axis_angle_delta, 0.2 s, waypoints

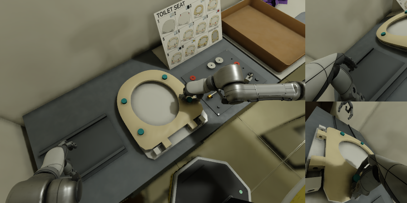R 500 -94 35, 7 2 -100, 65 76 6, 12, tips 17 31 121, 18 69 123, 7 48 68, -11 46 60. L 535 456 102, 0 -1 -100, -98 18 0, 83, tips 10 -1 134, 25 -101 135, 7 -101 136, -11 -43 71. Base. Camera 295 226 711, 40 -22 -89, -56 -83 -4

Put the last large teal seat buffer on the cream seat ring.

right position: 0.0 0.0 -0.2; gripper: 0.0; thumb: 0.0 0.2 0.0; index: 0.0 -0.3 -0.1; middle: 0.0 0.0 0.0; ring: 0.0 0.0 0.0
left position: 0.0 0.0 0.0; gripper: 8.4; thumb: 0.0 0.0 0.0; index: 0.0 0.0 0.0; middle: 0.0 0.0 0.0; ring: 0.0 0.0 0.0
